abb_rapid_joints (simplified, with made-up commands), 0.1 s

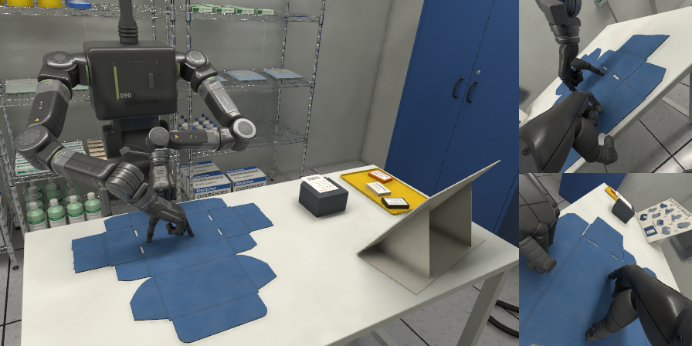R joints 61 19 -66 64 86 -62 -48, 540 -34 12, 1 0 -100, 17 98 0, 73, tips 16 -13 122, 15 105 124, 6 44 74, -10 40 66, -21 39 60. L joints 51 20 -86 115 11 -89 79, 374 -25 5, 7 -1 -100, -98 19 -7, 29, tips 15 -17 107, 16 -78 108, 6 -44 74, -10 -40 66, -21 -39 60. Torso joints 349. Base. Camera 1401 -261 658, -77 45 -45, 47 88 6
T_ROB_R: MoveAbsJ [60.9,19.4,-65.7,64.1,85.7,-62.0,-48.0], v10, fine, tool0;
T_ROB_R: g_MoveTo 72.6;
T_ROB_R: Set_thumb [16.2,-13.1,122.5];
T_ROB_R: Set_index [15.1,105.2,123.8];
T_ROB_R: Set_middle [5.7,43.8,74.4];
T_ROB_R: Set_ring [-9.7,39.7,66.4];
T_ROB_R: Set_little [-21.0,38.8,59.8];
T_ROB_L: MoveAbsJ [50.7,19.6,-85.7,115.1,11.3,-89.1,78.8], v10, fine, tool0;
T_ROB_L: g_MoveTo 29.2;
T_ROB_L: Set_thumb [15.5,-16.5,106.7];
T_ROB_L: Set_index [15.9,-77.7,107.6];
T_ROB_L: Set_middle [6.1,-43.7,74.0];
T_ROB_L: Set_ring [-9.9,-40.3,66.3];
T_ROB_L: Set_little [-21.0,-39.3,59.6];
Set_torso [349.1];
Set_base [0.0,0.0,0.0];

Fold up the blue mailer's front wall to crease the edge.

T_ROB_R: MoveAbsJ [59.8,19.1,-65.8,62.8,86.0,-61.4,-49.9], v100, fine, tool0;
T_ROB_R: g_MoveTo 57.7;
T_ROB_R: Set_thumb [11.8,-1.0,124.9];
T_ROB_R: Set_index [16.3,103.3,125.1];
T_ROB_R: Set_middle [5.7,43.8,74.3];
T_ROB_R: Set_ring [-9.7,39.8,66.3];
T_ROB_R: Set_little [-21.3,38.6,60.2];
T_ROB_L: MoveAbsJ [50.3,19.8,-85.7,113.2,11.5,-86.6,78.2], v80, fine, tool0;
T_ROB_L: g_MoveTo 29.3;
T_ROB_L: Set_thumb [15.6,-16.4,106.7];
T_ROB_L: Set_index [15.2,-77.6,107.8];
T_ROB_L: Set_middle [6.1,-43.0,74.6];
T_ROB_L: Set_ring [-10.0,-40.1,66.7];
T_ROB_L: Set_little [-21.5,-38.8,59.0];
